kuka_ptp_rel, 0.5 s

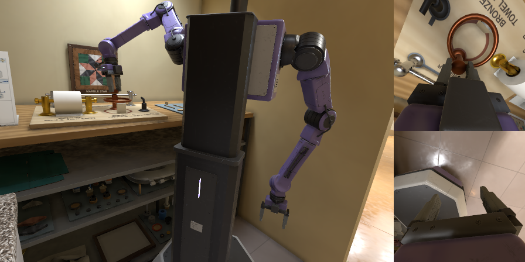R joints 38 22 40 62 -147 -25 118, 199 -242 420, 0 0 -100, 0 -100 0, 94. L joints 141 30 -92 111 65 -73 163, 58 615 976, 0 -17 -98, -100 4 0, 37. Torso joints 761. Base. Camera -738 -235 1082, 88 40 -27, 43 -90 7

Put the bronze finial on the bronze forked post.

L: PTP_REL {A1 -0.25, A2 0.62, A3 0.75, A4 0.08, A5 0.15, A6 1.03, A7 -0.49}
L: GRIP(0.0)
